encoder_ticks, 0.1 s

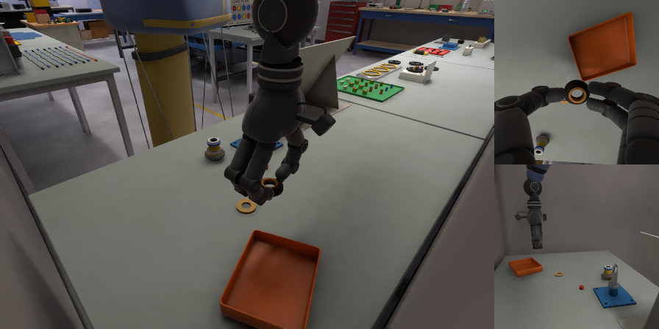R joints 101 14 118 82 61 15 -76, 671 -782 136, -1 1 -100, -36 -93 0, 35, tips 0 -30 159, 15 27 160, -15 28 160. Torso joints 846. Base. Camera 772 -1141 425, -31 77 -55, 93 38 0
3199,2203,3391,2984,2743,2221,1185,35,0,-30,159,15,27,160,-15,28,160,846,0,0,2048

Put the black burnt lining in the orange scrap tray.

3183,2270,3421,2874,2728,2259,1281,20,0,-27,157,15,24,159,-15,26,159,846,0,0,2048
